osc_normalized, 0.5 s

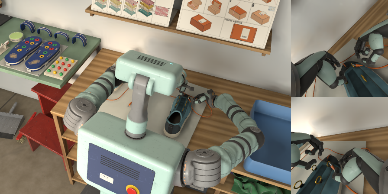R 655 -57 63, -25 83 -51, 95 11 -28, 5, tips 15 27 91, 15 52 92, 6 36 62. L 654 2 89, -1 -8 -100, -100 -7 1, 6, tips 14 -26 91, 15 -53 92, 5 -37 62. Base. Camera -447 -247 1123, 66 28 -70, 43 -90 5

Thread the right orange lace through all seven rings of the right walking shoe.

[-0.013, 0.008, -0.032, 0.271, -0.034, -0.190, 0.87, 0.000, 0.000, 0.000, 0.000, 0.000, 0.000, 0.000, 0.000, 0.000, 0.000, -0.002, 0.001, 0.000, 0.000, 0.000, 0.87, -0.001, -0.007, -0.002, -0.003, 0.007, 0.000, 0.000, 0.000, 0.000, 0.000, 0.000, 0.000]
